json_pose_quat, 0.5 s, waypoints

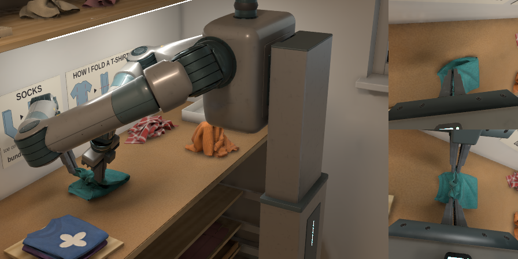R 491 150 77, 38 -32 -87, -7 -94 32, 4. L 605 149 77, -5 -33 -94, 1 -95 33, 5. Base. Camera -591 1394 892, 47 -80 -37, -86 -50 -1
{"right": {"position": [0.491, 0.150, 0.077], "rotation": [0.166, 0.966, -0.001, 0.196], "gripper": 0.004}, "left": {"position": [0.605, 0.149, 0.077], "rotation": [0.165, 0.986, 0.002, -0.026], "gripper": 0.005}, "base": [0.000, 0.000, 0.000]}

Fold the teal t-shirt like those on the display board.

{"right": {"position": [0.491, 0.170, 0.047], "rotation": [0.191, 0.961, 0.001, 0.198], "gripper": 0.006}, "left": {"position": [0.605, 0.168, 0.047], "rotation": [0.192, 0.981, 0.003, -0.025], "gripper": 0.007}}
